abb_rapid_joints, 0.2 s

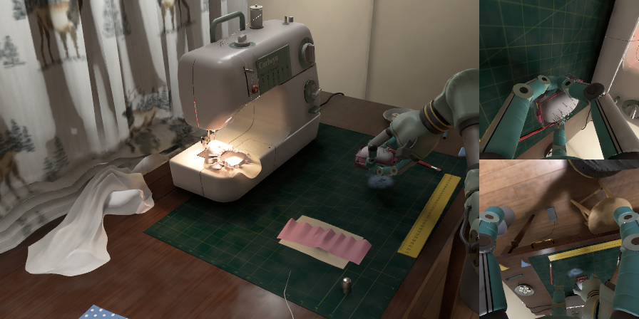R joints 101 26 -86 109 -117 117 134, 441 -83 976, 0 0 -100, 0 100 0, 142, tips 0 -82 147, 71 41 147, -71 41 147. L joints 42 -12 -9 83 97 126 34, 642 195 824, 43 48 -76, 3 84 55, 36, tips 0 4 146, 5 -5 147, -58 -33 147. Torso joints 290. Camera -212 590 1348, 86 -12 -49, -16 -99 -3
T_ROB_R: MoveAbsJ [101.2,26.5,-85.8,108.7,-117.1,117.3,133.8], vmax, fine, tool0;
T_ROB_R: g_MoveTo 142.1;
T_ROB_R: Set_thumb [0.0,-81.8,146.7];
T_ROB_R: Set_index [70.7,40.8,146.7];
T_ROB_R: Set_middle [-70.7,40.8,146.7];
T_ROB_L: MoveAbsJ [41.8,-12.2,-8.6,82.9,97.0,125.6,34.0], vmax, fine, tool0;
T_ROB_L: g_MoveTo 35.9;
T_ROB_L: Set_thumb [0.0,4.2,146.5];
T_ROB_L: Set_index [5.3,-5.1,147.3];
T_ROB_L: Set_middle [-57.6,-32.8,146.9];
Set_torso [289.8];

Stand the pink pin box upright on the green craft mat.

T_ROB_L: MoveAbsJ [40.1,-10.5,-13.0,79.7,105.8,119.5,41.5], vmax, fine, tool0;
T_ROB_L: g_MoveTo 21.0;
T_ROB_L: Set_thumb [0.0,-6.8,140.3];
T_ROB_L: Set_index [-10.5,6.0,136.4];
T_ROB_L: Set_middle [-43.1,-24.8,147.9];
